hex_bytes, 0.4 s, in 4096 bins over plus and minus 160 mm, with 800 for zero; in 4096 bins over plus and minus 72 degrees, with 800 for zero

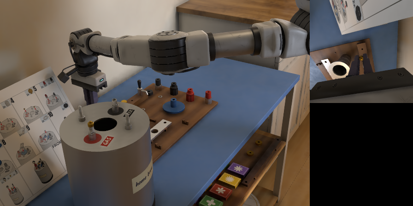R -235 662 1127, 0 100 0, -81 0 58, 12. Base. Camera 776, -2 51 86, 100 5 0

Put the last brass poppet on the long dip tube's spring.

8C76C73B2800800800FF9800800800
